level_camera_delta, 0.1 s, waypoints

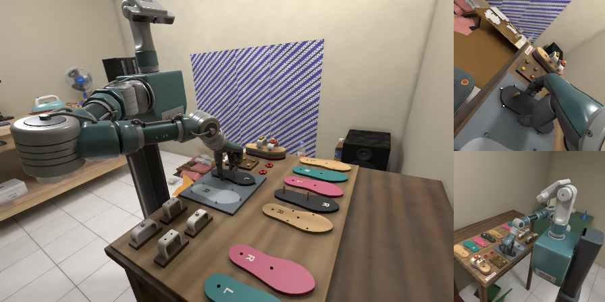R -24 355 654, 5 100 -3, 54 -1 84, 50, tips 15 10 125, 24 74 125, 6 75 126, -10 43 56, -22 42 51. Base. Camera 390, -3 39 92, 100 9 0

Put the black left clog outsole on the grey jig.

R502489499500501499502t500500500i500503500m500501500r500500500l500500500 B500500500
